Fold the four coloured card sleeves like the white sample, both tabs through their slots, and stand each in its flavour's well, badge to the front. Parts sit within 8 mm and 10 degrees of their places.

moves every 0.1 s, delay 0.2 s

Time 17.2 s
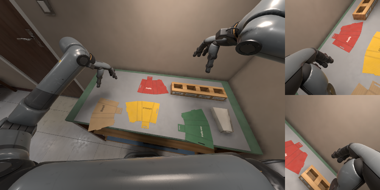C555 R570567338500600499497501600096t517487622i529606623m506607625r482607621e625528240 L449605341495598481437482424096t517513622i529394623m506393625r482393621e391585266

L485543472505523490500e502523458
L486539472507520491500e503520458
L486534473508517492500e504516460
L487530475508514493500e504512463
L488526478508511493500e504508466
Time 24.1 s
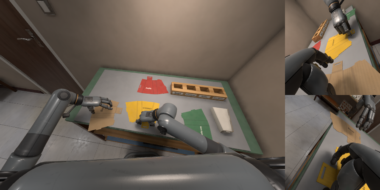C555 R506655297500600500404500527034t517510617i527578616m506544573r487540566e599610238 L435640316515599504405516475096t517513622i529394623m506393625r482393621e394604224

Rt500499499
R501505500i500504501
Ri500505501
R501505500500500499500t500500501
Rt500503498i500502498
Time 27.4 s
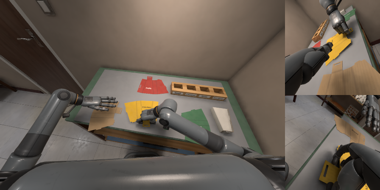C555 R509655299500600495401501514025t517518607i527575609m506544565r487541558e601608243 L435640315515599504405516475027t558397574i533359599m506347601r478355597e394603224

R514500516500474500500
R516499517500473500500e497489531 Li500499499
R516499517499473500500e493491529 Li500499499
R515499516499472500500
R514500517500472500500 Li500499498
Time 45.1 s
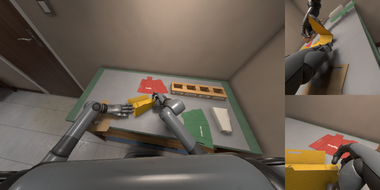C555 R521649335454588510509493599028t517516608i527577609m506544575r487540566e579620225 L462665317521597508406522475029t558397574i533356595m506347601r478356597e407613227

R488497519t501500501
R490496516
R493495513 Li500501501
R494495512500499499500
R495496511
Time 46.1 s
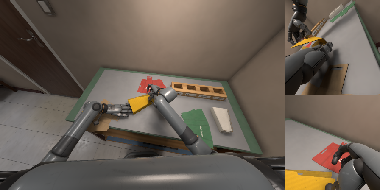C555 R512645348459591505500495600028t518516608i527577609m506544575r487540566e575621245 L462665317521597508406522475029t558397574i533357596m506347601r478356596e407613227

R491507499496466478500
R491505498499465482500
R492503497501466487500
R494502497502470492500
R497502498501483496500 Lm500524520
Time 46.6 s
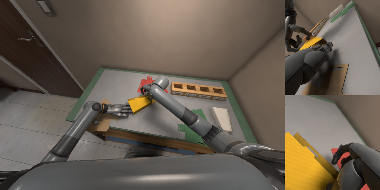C555 R509648346501599486445512583028t517516608i527577609m506544575r487540566e582611268 L462665317521597508406523475028t558397574i533357596m506347601r478356596e407613227

Li500502502
hold
hold
Li500502503
hold
R499502502 Li500502502
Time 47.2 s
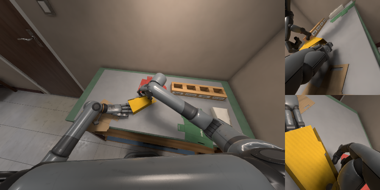C555 R508649345512599490426516565028t517516608i527577609m506544575r487540566e583607273 L462665317521597508406523475028t558397574i533358596m506347601r478356596e407613227

R499502503
Li500501502
Rt500499501
hold
Li500504504
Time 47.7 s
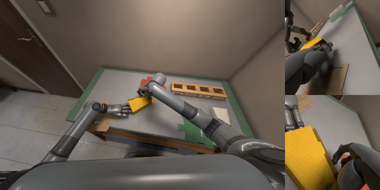C555 R507649346512599490426516565028t517516608i527577609m506544575r487540566e583607274 L462665317521597508406523475029t558397574i533357597m506347601r478356596e407613227

R500502501 Li499505505
R500503501 Li500504503m500524520
R500505501t501500500 Li500501500
R499505501500496500500
R499503500500491500500
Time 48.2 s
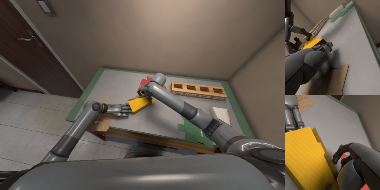C555 R507649346512599490426516565028t517515608i527577609m506544575r487540566e582607273 L462665317521597508406523475028t558397574i533358597m506347602r478356596e407613227

R499501499500489500500
R499501499500488500500 Li500500501
R499502499500490500500t500501500
R500501499 Li500501502
R500501499499496500500
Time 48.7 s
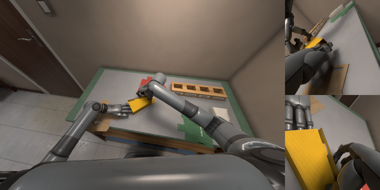C555 R507650345514599492416516551028t518515608i527577609m506544575r487540566e584606275 L462665317521597508406523475028t558397574i533357596m506347602r478356596e407613227

R499502499499493500500t499500500 Li500501501
R499503500500493500500 Li500501500
R499504500500495500500 Li500500499
R500504500500496500500 Li500501501r500501501
R500505500500496500500t500499500 Li500502502r500501502
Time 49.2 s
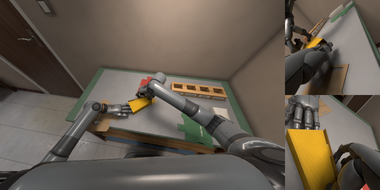C555 R506650344514599494411516542027t517516608i527577609m506544575r487540566e584604276 L462665317521597508406523475028t558397574i533357596m506347601r478356597e407613227

R500506500499496500500 Lr500499500
R500506500499496500500
R500506500500496500500t499499500 Li500502503
R500504499500496500500
R500503499499496500500 Li500501502m500523519
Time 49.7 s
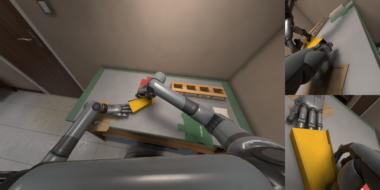C555 R506650344515599494408516536028t518516607i527577609m506544575r487540566e584604278 L462665317521597508406523475028t558397574i533358597m506347602r478355597e407613227

R500502499499496501500 Li500501501
R500501498500495501500 Li500501501
R500500497500495500500t499499500
R499500497500495500500i500499499
R498501496499494500500
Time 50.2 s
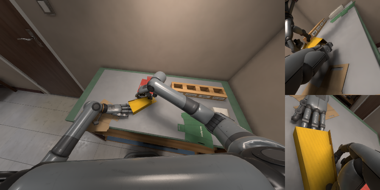C555 R506650343515599496406515530028t517516608i527578609m506544575r487540566e584603278 L462665317522597508406523475028t558397574i533358597m506347601r478355597e407613226

Rt501500500i500498499
hold
R499501500500502500500
R500501502500508500500 Li500500501
R500500504500511500500
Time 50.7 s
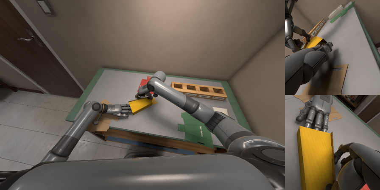C555 R506650343515599496404516525028t517515608i527576609m506544575r487540566e584602279 L462665317522597508406523476028t558397574i533357597m506347601r478355597e407613227

R501500504500512500500
R501500504500512501500 Li500501500
R501500505500512501500i500501500 Li500501501
R502500505500512500500 Li500500499
R502500504500512500500 Li500501501
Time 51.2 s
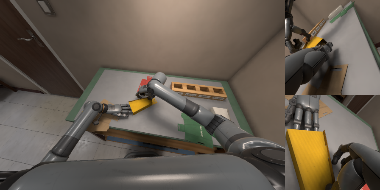C555 R506650344514599493412515544028t518515608i527576609m506544575r487540566e584604276 L462665317521597508406523476028t558397574i533357596m506347601r478355597e407613227

R501500504500509500500
hold
hold
R500502501 L497510500
R500504501 L497499500
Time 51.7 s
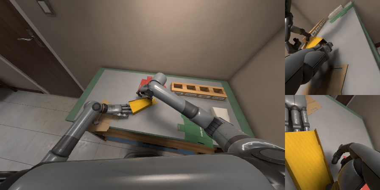C555 R507649345512599491419515557028t518515608i527577609m506544575r487540566e584606274 L462665317521597508406523476028t558397574i533357596m506347601r478355597e407613227

R500507501 L496488500
L496490500r500499499
Rt499500500 L497497499r500499498
R500505500 L497500498i500499499m500513509r500497495
L495501498m500511507r499495494
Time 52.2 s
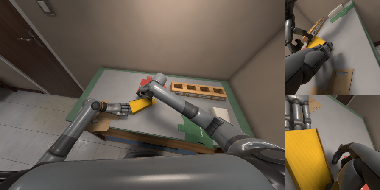C555 R507650345513599491419515557028t518516608i527577609m506544575r487540566e584606274 L462661316518598505405518475023t558397574i533358597m506357611r478358601e405612227

L492501497m500509506r499495495
R501504500500501500500 L488501496m500505504r500495495
R501504500 L485501494m500502502r500497495
L484499493m500499500r500499499
R500500500 L484487493m500499499r500501501
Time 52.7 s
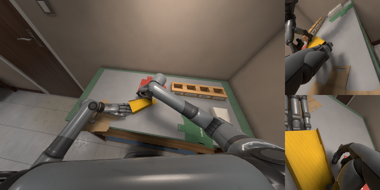C555 R507650344513599491420516557028t517516607i527577609m506544575r487540566e584606274 L457660315516599505405517474022t558397574i533357596m506359613r478355596e404611225

R501495500 L488476495499502501500m500497498
R505486501502499504500 L503471502500511502500m500493494e493495515
R511479502506497509500 L519473509501520503500m500491492
R521479505509496515500 L529480513502528504500m500493493
R529482507512496519500 L532488514502532504500m500496495
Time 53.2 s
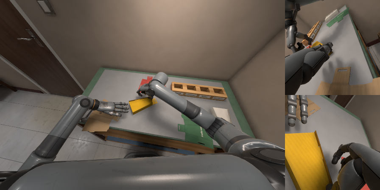C555 R508646345509599494418511557028t517515608i527577609m506544575r487540566e585606273 L455650313514599504402515485025t558397574i533357596m506353608r478356597e400608225

R532496509510497515500 L533491514501534505500m500498497
R531511511506498508500 L533491514502534505500
R524516510502499504500 L532491514502534504500
R516514507 L532492514502534504500
R508508504 L531492514502533504500e528483553
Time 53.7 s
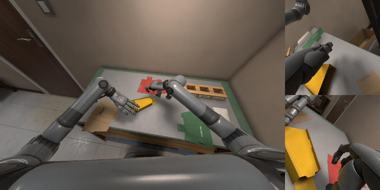C555 R522644350486599509416483552028t517515608i527577609m506544575r487540566e598605261 L471644320507600501411506545028t558397574i533357596m506347602r478356597e403605256

R503503501 L531491513502531504500e524472552
L527492511502527504500e522469545
L522493509502523503500e522472535
R499500499 L516495507501517502500e518477526
L511497505501512501500e512481518
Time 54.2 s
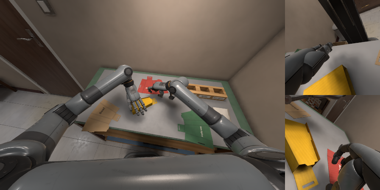C555 R525646351485598509416482552028t517515608i527577609m506544575r487540566e599604260 L487640327500600502450498586028t558397574i533357596m506347601r478356597e417593283

L505499502e506490510
L501499500500501500500
hold
L500500500500500500500
hold
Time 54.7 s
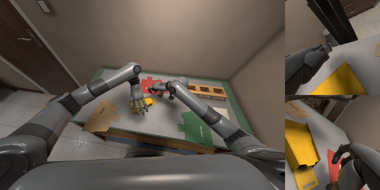C555 R525646351485598509416482552028t517515608i527577609m506544575r487540566e599604260 L491639329499600503463497593028t558397574i533357596m506347601r478356597e423585292

hold
hold
R500499499
hold
hold
hold
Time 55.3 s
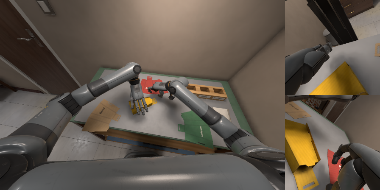C555 R525646351485598509416482552028t517515608i527577609m506544575r487540566e599604260 L491639329499600503463497593028t558397574i533357596m506347601r478356597e423585292

Lt504502501i500501501
Lt524523512i500504504m500503502r500501501
Lt526560530i499507506m500510505r500503503
Lt498595540i499508507m500515505r501509505
Lt449609526i499508506m500513502
Lt440579507i499506504m500511500r501509503
Lt458545490m500506500
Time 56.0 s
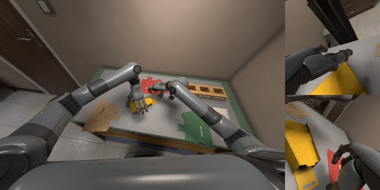C555 R525646351485598509416482552028t517515608i527577609m506544575r487540566e599604260 L491639329499600503463497593075t583452604i532364603m506358607r479360601e423586292

Lt481520487
Lt489512490
Lt494503497i500502501r500500501
L500504499t497493507i499507506m500506506r501506506
L499511499t499489509i499512510m500512510r501512510
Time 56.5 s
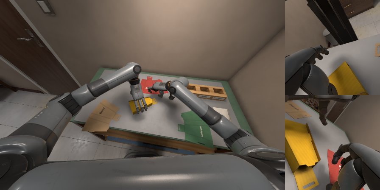C555 R525646351485598509416482552028t517515608i527577609m506544575r487540566e599604260 L491639329499600503463497593096t520535608i532370607m506369607r480369604e423586292

L499518498500501500500t500488507i499512509m500513510r501513510
L499520498t500488506i499513509m500513509r501513509
L499519498t500500501i500501500m500500499r501505504
L499516498t499493503i500504501m500501499r500503502
L499510499t500503498i500504502m500504503r500503501
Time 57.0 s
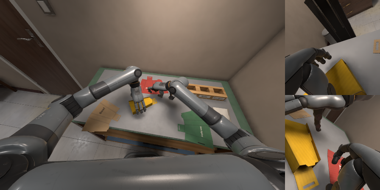C555 R525646351485598509416482552028t517515608i527577609m506544575r487540566e599604260 L491646328499600503464497593096t517523617i530384618m506383619r481383616e424588291

Lt500497500i500502502m500504503
Lt500498501i500502502m500504503r500502501
Lt500489504i500501500m500501499
L500500500t500499500i500500499m500501500
Lt500496502i500504503m500504503r500505503
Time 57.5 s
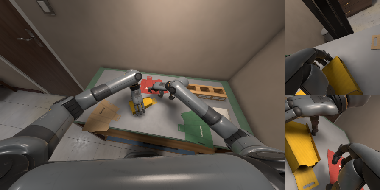C555 R525646351485598509416482552028t517515608i527577609m506544575r487540566e599604260 L490650328499600503464497593096t517519619i530388620m506387621r482388618e424589290

Lt500499501i500502502m500503503
Lt500497502i500504503m500504503r501505502
Lt500496501i499505502m500506501r501506500
Lt500496501i499505502m500506500
Lt500495501m500505500r500504500
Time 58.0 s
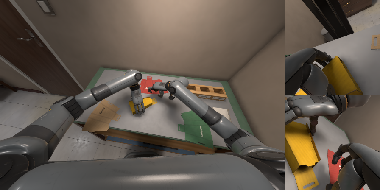C555 R525646351485598509416482552028t517515608i527577609m506544575r487540566e599604260 L490650328499600503464496593096t517514622i529392622m506391624r482393621e424589290

Lt500501500i500498499m500506500r500505500
Lt500518492m500506500r500505500
Lm500506500r500505500
Li500498499m500506500r500505500
Lm500506500r500505500
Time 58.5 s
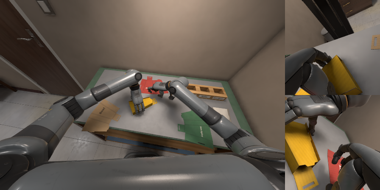C555 R525646351485598509416482552028t517515608i527577609m506544575r487540566e599604260 L490650328499600503464496593096t517516621i529394623m506401624r483402621e424589290

Lm500506501r500505500
Lm500505501r500505500
Lm500505500r500505500
Lm500505500r500505500
Lm500505500r500505500
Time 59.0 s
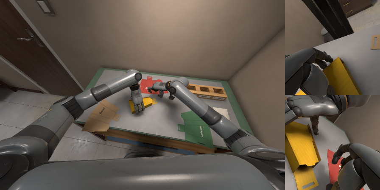C555 R525646351485598509416482552028t517515608i527577609m506544575r487540566e599604260 L490650328499600503464496593096t517529614i529392622m506410625r484410621e424589290

Lm500505500r500505500
Lm500505500r500505500
Lm500505500r500505500
Lm500505500r500505500
Lt500496502i500502500m500501499r499491500
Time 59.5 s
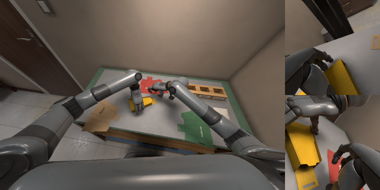C555 R525646351485598509416482552028t517515608i527577609m506544575r487540566e599604260 L490650328499600503464496593096t517529614i529392622m506417625r484418621e424589290

Lt500492504i500504501
hold
Lt499497502i500501501m500502500
R500504499 L499499499501500497500t499499501
R499511498 L498498498502500493500t500497501i500502501m500506499r500502500
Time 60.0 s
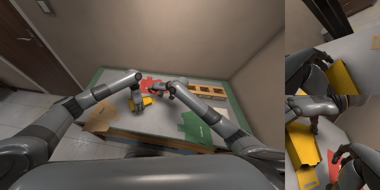C555 R525646351485598509416482552028t517515608i527577609m506544575r487540566e599604260 L490650328499600504464496593096t517526616i529395623m506417625r484411621e424589290

R498515498 L496496498503500491500t500497501
R497513498500501499500 L496496498504500490500t500494502i500502501
R499509499 L497497499503500493500t500493503i500502501m500503500
Lt500494503
L500500500500500499500m500504500
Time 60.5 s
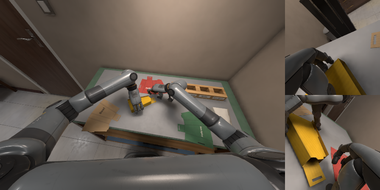C555 R524651350485599509416483552028t517515608i527577609m506544575r487540566e598606259 L489648327511599508464496593096t517525616i529397624m506420624r484412621e418591286

R500500500 Lt500496502
Lm500505499
L501501501499500503500t500498501
L502503501497500507500
L503504501496500509500t500497502i500501500
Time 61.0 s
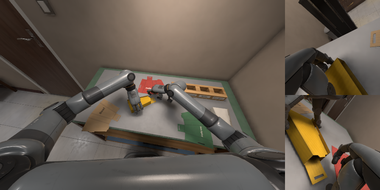C555 R525652350486599509417483552028t517515608i527577609m506544575r487540566e598606259 L489648327513599509464496593096t516523617i529398625m506419625r484412621e417591285

L503505502496500509500t500495502
L502505502497500507500
Lt499495501i500501500m500505499r500501500
Lt499492502i500506501m500510499r500504500
Lr501506500
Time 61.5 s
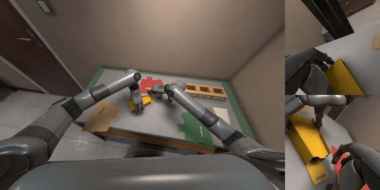C555 R524652350486599509417483552028t517515608i527577609m506544575r487540566e598606258 L490650327500600504464496593094t517520618i528400625m506420625r484412621e424589289

Lr500504500
Lt500499500i500499500m500505499r500499500
Lt500502499i500497499m500500499r500496500
Lt500503499i500496500m500499500r500495500
L500500500t500503499i500496500m500498500r500496500
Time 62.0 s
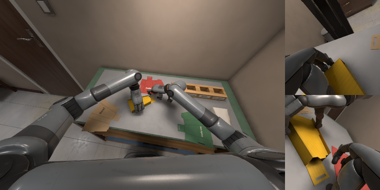C555 R524652350486599509417483552028t517515608i527577609m506544575r487540566e598606259 L490650328499600503464497593087t517516619i528405626m506420625r484417621e424589290

Lt500503499i500497500m500498500r500496500
Lt500504499i500497499m500497500r500496500
Lt500508497i501491496m500488500r499489500
Lm500483499r499487500
Lt500502499i501494497m500481499r499485498
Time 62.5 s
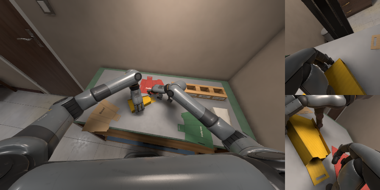C555 R524652350486599509417483552028t517515608i527577609m506544575r487540566e598606258 L490650327499600503464497593096t516521617i529399625m506417625r484410621e424589289

Lt500498501m500482498r499488497
Lm500488498r499492498
Lt500496501i500499500
hold
hold
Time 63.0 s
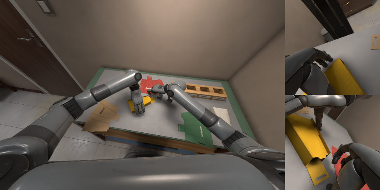C555 R525652350486599509417483552028t517515608i527577609m506544575r487540566e598606259 L490650327499600504464496593096t517526616i529390621m506391623r482390619e424589289

L500500500496500499500t500498501
L500500501490500497500t500497502
L500499501486500495500t500496502
L499500501485500494500t500496502e515495508
L500500500489500495500
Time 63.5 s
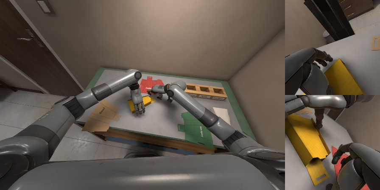C555 R525652350486599509417483552028t517515608i527577609m506544575r487540566e598606259 L490650327501600497464504593096t517521618i530389621m506389623r482389619e426589291

L500499500495500498500
hold
hold
Li500502500m500501500
Lt500495502i499506503m500505502r501505502
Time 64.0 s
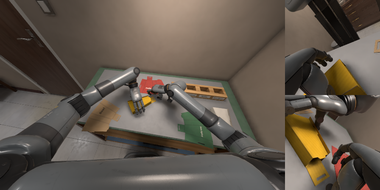C555 R524652350486599509417483552028t517515608i527577609m506544575r487540566e598606258 L490650327508598481465521591096t517517620i530389621m506389623r482389619e431588293

Li500504502
L500500500t500496502i500504502m500504502
Li499505501m500504500r500504501
Lt500497501i500505501m500505500r501506500
Lt500496501i500504500m500505500
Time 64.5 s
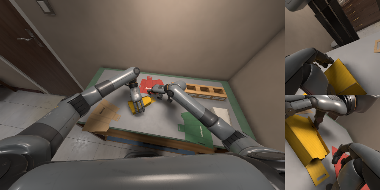C555 R524652350486599509417483552028t517515608i527577609m506544575r487540566e598606259 L490650327507598481465521591096t517513622i529396624m506394625r482394621e431588293

Lt500501499i500498499m500506500r500505500
Lt500503499i500496499m500505500r501506500
Lm500505500
Lt500503499m500505500r501505500
Lm500505500r501506500
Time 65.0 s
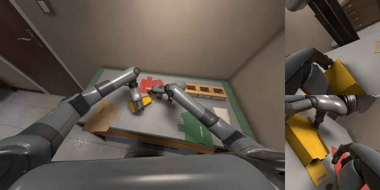C555 R524652350486599509417483552028t517515608i527577609m506544575r487540566e598606258 L490650327507598481465521591096t517513621i528400625m506403624r483404621e431588293

Lm500505500r501506500
Lm500505500r501505500
Lm500505500r501505500
Lm500505500r500505500
Lm500505500r500505500
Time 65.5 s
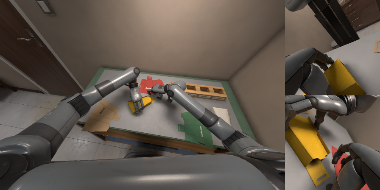C555 R524652350486599509417483552028t517515608i527577609m506544575r487540566e598606258 L490650327507598481465521591094t517515621i529398625m506411624r484412621e431588293

Lm500505500r500505500
Lt500496501i500501500m500501500r500495500
Lt500487504i500506502m500502500
Lt500480504i499510502m500504499
Lt500481504i499510502m500507499
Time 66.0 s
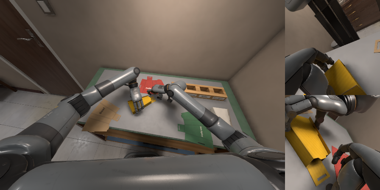C555 R524652350486599509417483552028t517515608i527577609m506544575r487540566e598606259 L490650327507598481465521591090t517513621i528399625m506414625r484414621e431588293

Lt500483503i500509501m500516498r500501500
Lt500483503i499511500m500517498r500505500
hold
hold
hold
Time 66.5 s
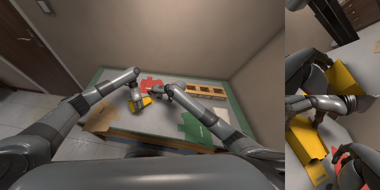C555 R524652350486599509417483552028t517515608i527577609m506544575r487540566e598606259 L490650327507598481465521591081t517508623i528407626m506413625r484415621e431588293

R501500500500502501500 L498498499501500496500t500483503i500506500m500511498
R502500501500504501500 L497497499503500492500t500486503i500505500m500511499
R502499501500504500500 L496496498504500490500t500488503i500504501m500510499
R501499500500504500500 L496496498504500491500t500490503r500502500
L497498499502500494500t500490503i500505501
L500499500t500490503m500511499r500501500
